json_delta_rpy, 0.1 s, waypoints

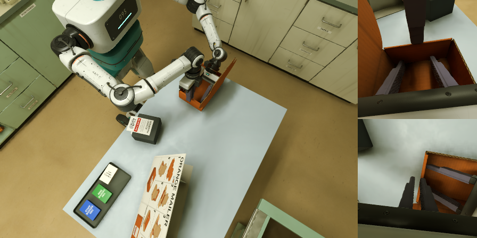R 510 -81 88, 5 -14 -99, 13 98 -14, 14. L 523 -53 19, -11 -81 -58, -99 13 0, 64. Base. Camera 681 -493 955, -18 31 -93, 88 47 -1

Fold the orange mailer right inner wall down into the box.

{"right": {"position": {"x": 0.6, "y": -2.9, "z": -26.2}, "rotation": {"roll": 0.2, "pitch": -0.5, "yaw": 0.0}}, "left": {"position": {"x": -4.1, "y": -0.9, "z": -20.5}, "rotation": {"roll": 2.9, "pitch": -0.2, "yaw": 0.1}}, "base": {"forward": -0.4, "left": 0.1, "turn_left": 0.0}}
